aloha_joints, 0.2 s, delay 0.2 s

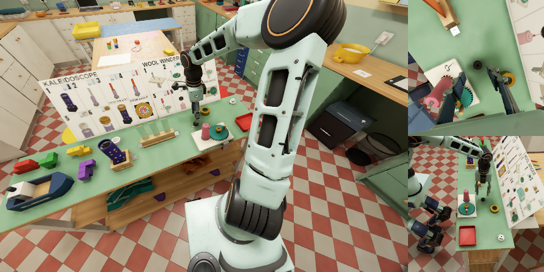R joints 30 33 49 102 -29 58 -63, 513 56 849, 1 0 -100, 100 5 1, 58. Torso joints 224. Camera -7 120 1352, 59 -12 -80, -20 -98 0
[0.528, 0.578, 0.853, 1.783, -0.510, 1.004, -1.100, 0.42, 0.224]

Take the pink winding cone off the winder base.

[0.620, 0.271, 0.830, 1.892, -0.231, 1.069, -0.716, 0.42, 0.224]
